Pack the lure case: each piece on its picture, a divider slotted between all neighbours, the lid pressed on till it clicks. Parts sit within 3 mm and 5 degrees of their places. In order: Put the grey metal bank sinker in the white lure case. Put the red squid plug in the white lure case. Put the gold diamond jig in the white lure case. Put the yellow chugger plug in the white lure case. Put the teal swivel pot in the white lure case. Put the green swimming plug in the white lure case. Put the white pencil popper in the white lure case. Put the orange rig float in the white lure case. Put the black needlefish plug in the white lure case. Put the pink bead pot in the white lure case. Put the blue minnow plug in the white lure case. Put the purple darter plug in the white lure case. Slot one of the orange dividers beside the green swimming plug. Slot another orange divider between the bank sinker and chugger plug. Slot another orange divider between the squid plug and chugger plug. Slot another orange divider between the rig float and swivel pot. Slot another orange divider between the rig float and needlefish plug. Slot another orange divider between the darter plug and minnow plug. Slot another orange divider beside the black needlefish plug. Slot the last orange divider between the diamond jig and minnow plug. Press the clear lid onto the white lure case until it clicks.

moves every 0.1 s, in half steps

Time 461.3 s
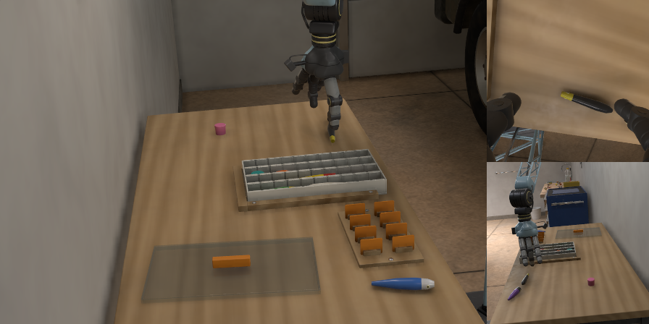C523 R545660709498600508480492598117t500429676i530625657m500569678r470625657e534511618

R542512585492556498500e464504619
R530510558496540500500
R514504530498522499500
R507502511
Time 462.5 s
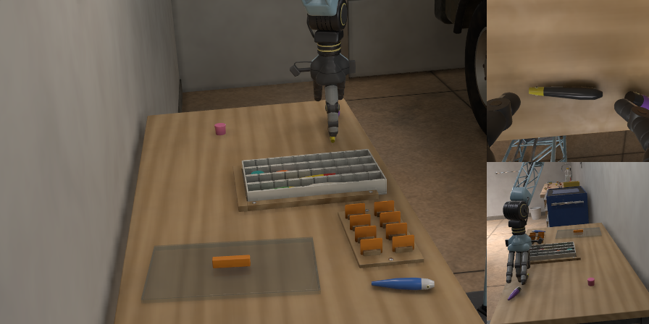C523 R550672721501600504506496600118t500429676i530625657m500569678r470625657e527519640

R499532502
R502522501
R500520500t500502500m500498500
R498516499t500503500m500497500r500499501
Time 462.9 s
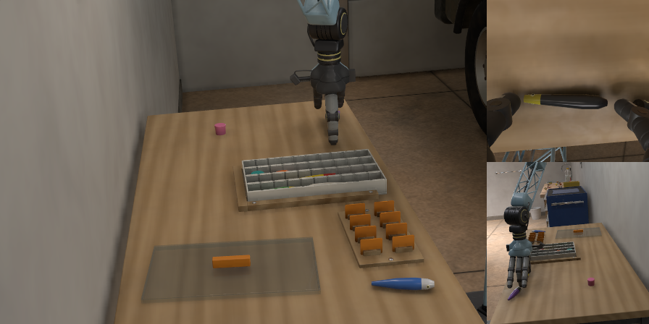C523 R550677721501600505506495600116t500429676i530625657m500569678r470625657e527524641

R500510500t500506500i500498502m500492501r500496503
Rt500499500i500499500m500499500r500499500
Rt500504500i500499501m500494500r500499501
Rt500501500i500501499m500502500r500503498
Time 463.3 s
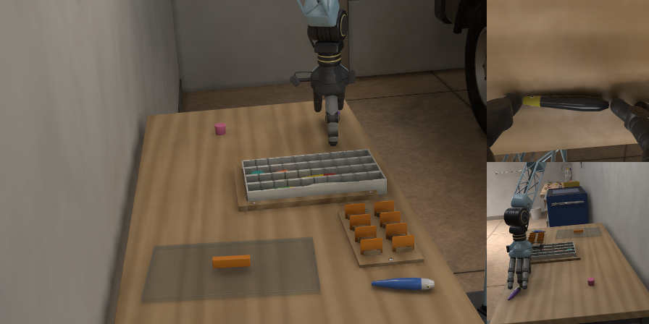C523 R550677721500600504506496600110t500431676i530622660m500563678r470623658e526524642

Rt500501500i500504496m500502500
Rt500502500i500503497m500499500
R500500500t500505500i500502498m500496500
Rt500506500
Rm500497500
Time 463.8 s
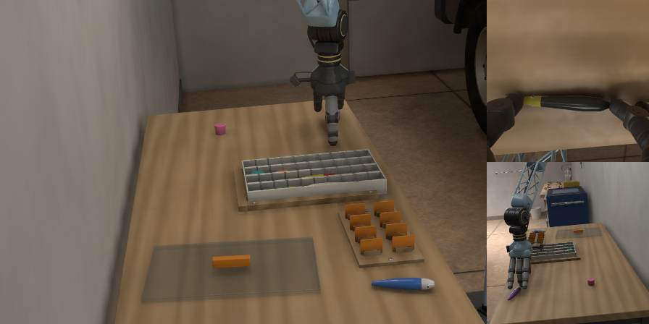C523 R550677721500600504506496600106t500433676i530622659m500562678r470625657e526524642

R501500503t500500501m500500499
Rt500501501i500501499m500496500r500498502
R500500500i500499501r500496503
R499498497t500504500i500498502m500495500r500495504e502506489
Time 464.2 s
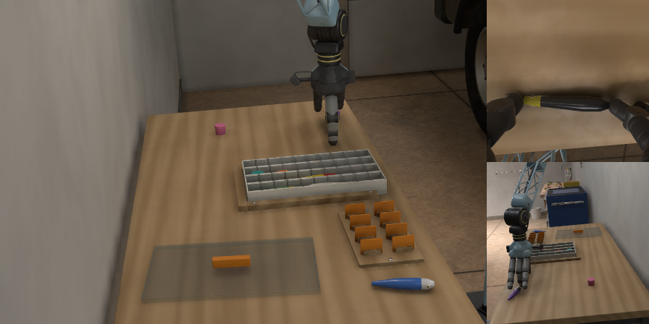C523 R550677722501600504506496600105t500433676i530621661m500561678r470623659e526524642

R499496497i500498501r500496503e502504489
R500488500t500504500i500498501r500494505
R501478498i500499501r500494505
R499458490500494500500i500495504
